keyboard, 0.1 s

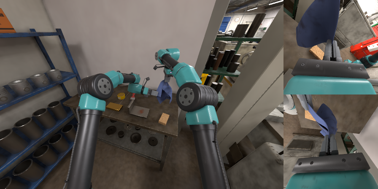R 199 328 679, -1 100 6, -2 -6 100, 3. L 115 421 627, 97 21 -15, -3 -50 -86, 2. Camera 659, 0 57 82, 100 0 0

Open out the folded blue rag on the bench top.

R> x3 L> x2
